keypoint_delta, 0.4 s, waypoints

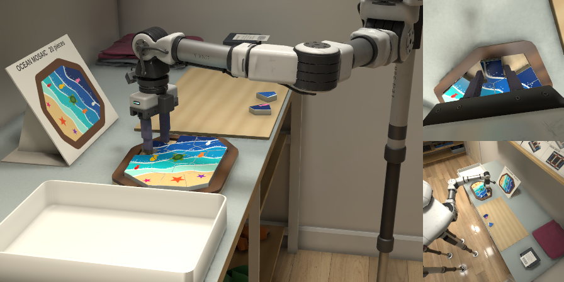R -134 587 1478, 1 100 0, 60 0 80, 47. Base. Camera 626, -1 37 93, 100 2 0

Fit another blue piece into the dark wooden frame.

R506475506500500499499500500 B500500500
